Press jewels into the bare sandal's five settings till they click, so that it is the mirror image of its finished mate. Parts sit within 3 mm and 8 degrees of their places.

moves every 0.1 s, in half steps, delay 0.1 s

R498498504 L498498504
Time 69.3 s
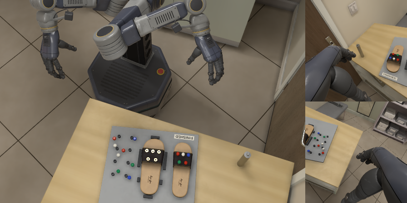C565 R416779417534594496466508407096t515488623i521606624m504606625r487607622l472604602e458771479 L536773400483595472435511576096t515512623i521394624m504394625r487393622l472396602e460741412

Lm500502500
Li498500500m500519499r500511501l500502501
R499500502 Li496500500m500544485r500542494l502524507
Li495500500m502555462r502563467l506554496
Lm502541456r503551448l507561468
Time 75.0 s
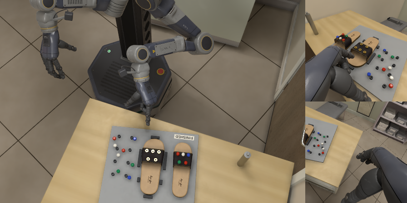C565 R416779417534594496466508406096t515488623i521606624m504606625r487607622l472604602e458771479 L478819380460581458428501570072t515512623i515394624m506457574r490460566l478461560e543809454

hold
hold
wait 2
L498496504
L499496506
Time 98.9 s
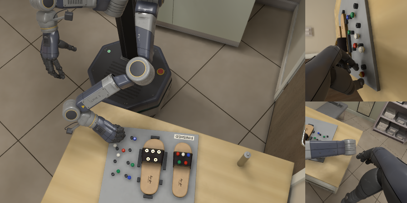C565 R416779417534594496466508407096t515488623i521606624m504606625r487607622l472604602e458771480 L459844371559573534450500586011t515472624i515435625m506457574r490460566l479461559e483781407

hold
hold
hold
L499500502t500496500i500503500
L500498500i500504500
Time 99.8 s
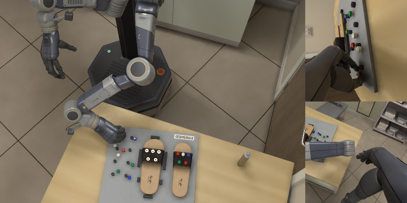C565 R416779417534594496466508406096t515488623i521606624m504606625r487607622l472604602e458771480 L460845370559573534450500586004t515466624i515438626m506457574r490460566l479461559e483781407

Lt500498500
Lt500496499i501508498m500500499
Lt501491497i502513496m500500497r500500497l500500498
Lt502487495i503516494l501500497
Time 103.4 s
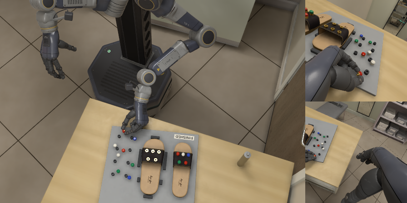C565 R416779417534594496466508407096t515488623i521606624m504606625r487607622l472604602e458771479 L464844373432562461450500587002t516465625i516441626m507455565r490459558l478459552e547809464

hold
L498500505502500495500
L495504506504500491500
L496504505
L497502503
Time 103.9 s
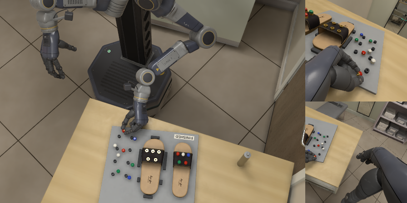C565 R416779417534594496466508407096t515488623i521606624m504606625r487607622l472604602e458771479 L463845373434565462450500587002t516465625i516441626m507455565r490459558l478459552e547808462

L499500502
Lt500492498m500500501r500499500l500500501
hold
L499500502
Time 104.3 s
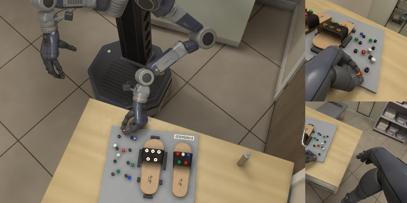C565 R416779417534594496466508406096t515488623i521606624m504606625r487607622l472604602e458771479 L463845373434565462450500587002t516465625i516441626m507455565r490458558l478459553e546808462

hold
hold
Lt500496499i500504499
Lt499500500i500501500
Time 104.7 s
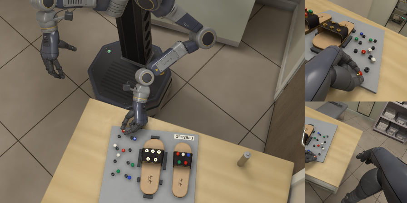C565 R416779417534594496466508407096t515488623i521606624m504606625r487607622l472604602e458771479 L463845373434565462450500587002t516465625i516441626m507455566r490458558l478459553e546808462

Lt500502500i500499500
Lt500503500i500497500
Lt500504500i500496500
Lt499506500i499493500m500500502r500500502l500500501
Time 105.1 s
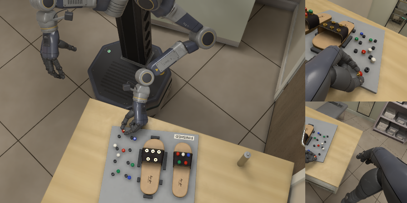C565 R416779417534594496466508407096t515488623i521606624m504606625r487607622l472604602e458771479 L463845373434565462450500587005t516467625i516439626m507455566r490458558l478459553e546808462

Lt499506500i499494500m500499503
Lt498505499i498494499m500501506r500503504l501502503
Lt498504499r500502504l501502503
Lt498503500m500501504l501501503
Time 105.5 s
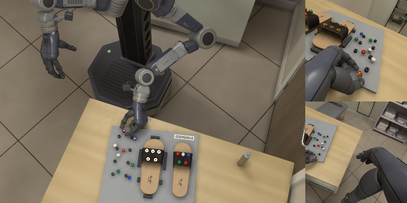C565 R416779417534594496466508407096t515488623i521606624m504606625r487607622l472604602e458771479 L463845373434565462450500587013t516473624i515434625m507456571r490460562l479461556e546809462

Lt499501500i500499500m499500503r500500504l500500504
Lt500496500i501503500l500500502
Lt500490498i501509498m500500498r500499499l500500499
Lt501486497i502513497r500500497l501499497
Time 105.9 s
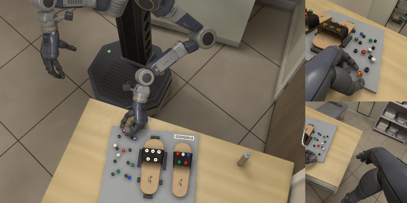C565 R416779417534594496466508407096t515488623i521606624m504606625r487607622l472604602e458771479 L463845373434565462450500587012t516472624i516435625m506456574r490460565l478461559e546809462

L501496503t500488497m500500497r500500497
L503492503t500495499i501504499m500500497r500500497l501499498
L506488507t499503501i499497501m500500497r500500497l500500498
L509484509i499496501m500500497l500500498
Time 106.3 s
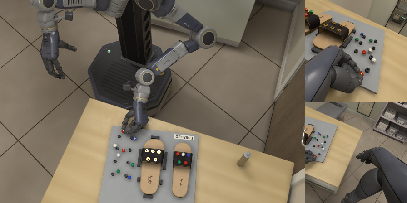C565 R416779417534594496466508406096t515488623i521606624m504606625r487607622l472604602e458771479 L464844374434565462450500587000t516464623i517442623m506456569r490460561l479460555e547808463

L511482509t500502501i499497501r500499498
L513480510t500506502i499494502m500500506r500500505l500501504
L509484509t500506501m500500506
L504492506e509488495
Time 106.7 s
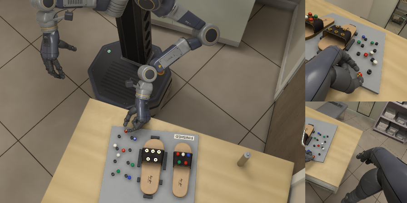C565 R416779417534594496466508406096t515488623i521606624m504606625r487607622l472604602e458771479 L467841375434565462450500587007t515469624i516437625m507457571r490460562l478461556e550806464

Lm500500502r500500502l501500502e503492493
hold
Lr500500501
hold
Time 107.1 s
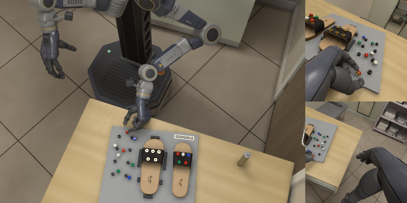C565 R416779417534594496466508407096t515488623i521606624m504606625r487607622l472604602e458771479 L467841376434565462450500587011t515472624i515435626m507457574r490460566l479461559e551804463

hold
L500486500502498495500t500499500i500502499
L498474499507498490500t500495499i500507498m500500499r500500499
L495472498512496483500t500498500i500501500m499500500r500500501
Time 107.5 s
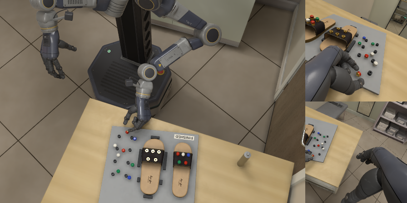C565 R416779417534594496466508407096t515488623i521606624m504606625r487607622l472604602e458771479 L467839375436568463449500586010t515471624i515436625m507457574r490460566l479461559e551803462

L495476498517494477500t500497499i500503499r500500499
L492478499520494474500t500492498i501507498m500500497r500500497l500500498
L491480496521492472500t500501501i500498501m500500501r499500500l500500501e472470411
L492482494521492472500m500500501r500500501l500500501
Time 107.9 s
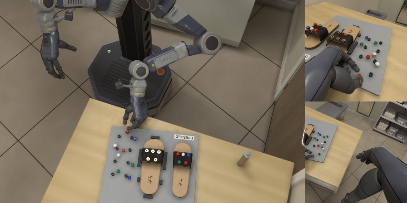C565 R416779417534594496466508407096t515488623i521606624m504606625r487607622l472604602e458771479 L466835375451582471446497584001t515465623i516442623m506457572r490460564l479461558e549798447

L492482494520492474500
L491484496520492474500
L492486494519494471500t500501500
L493486492519494471500e448466435
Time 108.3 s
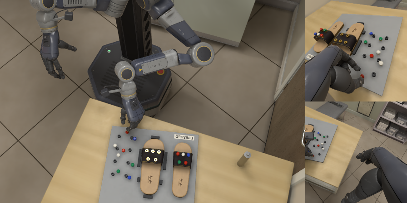C565 R416779417534594496466508407096t515488623i521606624m504606625r487607622l472604602e458771479 L465831373473595484439496579008t515470625i516436626m506457574r490460566l479461560e537790426

L491488491521492472500e444464440
L489490491520492474500
L489490491520494474500
L489492491520494474500
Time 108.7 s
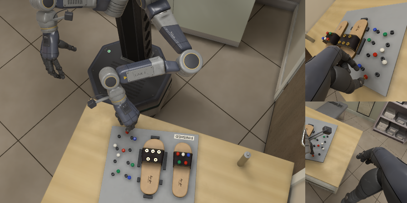C565 R416779417534594496466508407096t515488623i521606624m504606625r487607622l472604602e458771479 L464829371493600499434496575008t515470625i516436626m506457574r490460566l479461560e524784414

L490496489519492471500
L490500489519492471500e434464466
L489504491520494474500e435456469
L491506491520494474500e431458473
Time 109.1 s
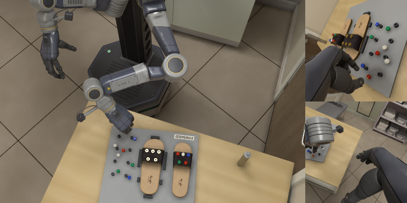C565 R415779417534594496466508407096t515488623i521606624m504606625r487607622l472604602e458771479 L462830369514598516430499571008t515470624i516436626m506457574r490460566l479461560e510776407

L493508492519492473500e428460479
L494510493519492473500e423472485
L494512493520494474500e424480492
L495516496520494474500e421496500
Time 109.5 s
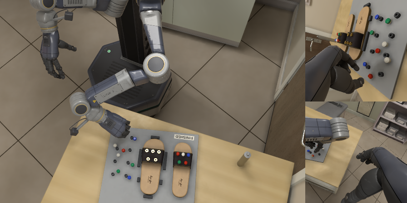C565 R416779417534594496465508407096t515488623i521606624m504606625r487607622l472604602e458771479 L462832368532589532426502567008t515470625i516436626m506457574r490460566l479461560e494769403

L497516497519492473500e420512508
L500520500519492471500e414518516
L501522503519494473500e414520521
L502524505512496483500
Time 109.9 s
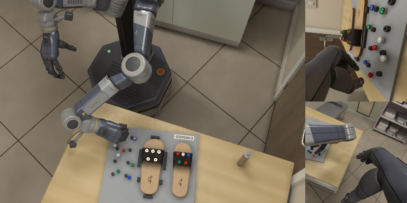C565 R416779417534594496466508407096t515488623i521606624m504606625r487607622l472604602e458771480 L462836368547575547423508564008t515470625i516436626m506457574r490460566l479461560e475772406

L504522506506498492500
L505512504
L503504503
hold
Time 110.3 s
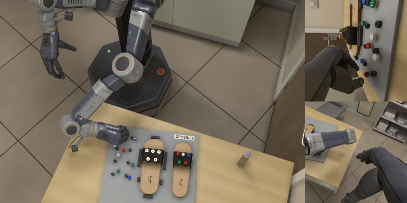C565 R416779417534594496466508407096t515488623i521606624m504606625r487607622l472604602e458771479 L463839368549571550423509563008t515470625i516436626m506457574r490460566l479461560e472775408

hold
L502504505
L503512508
L505516509
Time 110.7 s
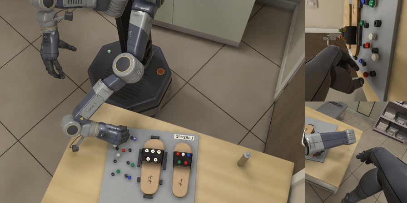C565 R415779417534594496466508407096t515488623i521606624m504606625r487607622l472604602e458771479 L463841369549572550423509563008t515470625i516436626m506457574r490460566l479461560e472776408

L507518510
L505516509
L504510506
hold
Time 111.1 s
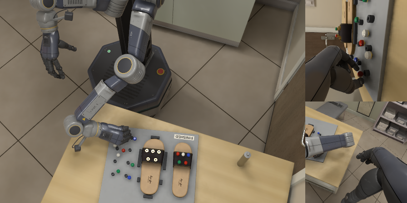C565 R416779417534594496466508407096t515488623i521606624m504606625r487607622l472604602e458771479 L464845370549572550423509563008t515470625i516436626m506457574r490460566l479461560e473778408

L500500504
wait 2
Lt500496500i500505500
Lt500495500i500506500
L501500503t500495500i500506500
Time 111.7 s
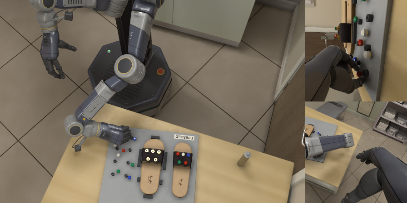C565 R416779417534594496466508407096t515488623i521606624m504606625r487607622l472604602e458771479 L464845370549572550423509563006t515468624i516438626m506457574r490460566l479461560e473778408

hold
Lt501495498i501507497l500500499
Lt502489496i502512495m500500497r500500497l500500497
Lt502487496i502513495l501500497
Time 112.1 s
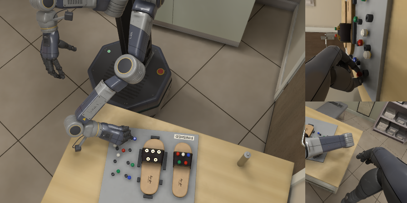C565 R416779417534594496466508406096t515488623i521606624m504606625r487607622l472604602e458771479 L464845370549572550423509563003t514467624i516442625m506456574r490460565l479461559e473778408

Lt502491498i501507498m500500497r500500497
L501496503t502493498i501505498m500500497r500500497l501499498
L503484499m500500497l500500498
L507470494497500501500i501506498m500500497r500500497l500500498
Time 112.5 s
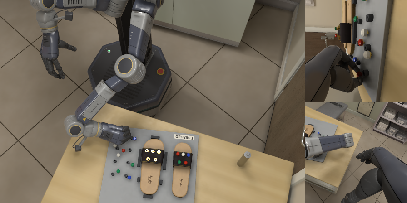C565 R416779417534594496466508406096t515488623i521606624m504606625r487607622l472604602e458771479 L465845370549572550423509563003t515466624i516441625m506456570r490460562l479460556e474778408

L512462488492500507500m500500497l500499498
L518460484485502515500
L521462483479502521500m500500497r500499499l500499499e576460482
L520470485476502524500i501508498l500499499e577466489
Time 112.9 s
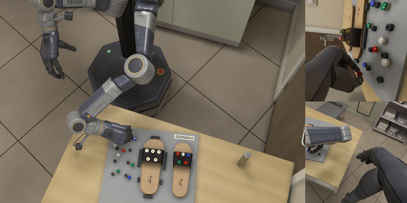C565 R415779417534594496466508406096t515488623i521606624m504606625r487607622l472604602e458771479 L467837366544579543423508564003t515466624i516441625m506456567r490460559l479460554e483773405

L516476488473502525500i501507498r500499499e577476495
L516480489473504525500t500494498r499499499e572484500
L516482489475504526500e575486505
L516482488475502526500
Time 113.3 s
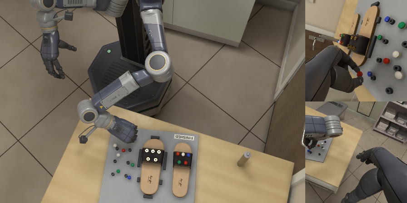C565 R416779417534594496466508406096t515488623i521606624m504606625r487607622l472604602e458771480 L471832362525594522424505564003t515467624i516442625m506456565r490458558l478459553e505766404

L518484490476502524500
L516486489473502525500
L516488489473502525500
L515488491473504525500e564498524
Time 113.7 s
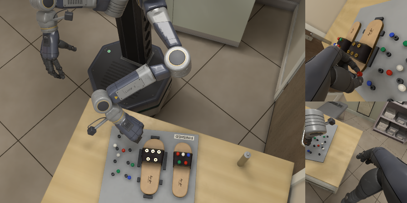C565 R416779417534594496466508406096t515488623i521606624m504606625r487607622l472604602e458771479 L474830358506600502424503565003t515467624i516442625m506456565r490458558l478459553e520766408

L515488491473504525500
L518488490475502526500
L518490490475502526500
L516492488473504525500
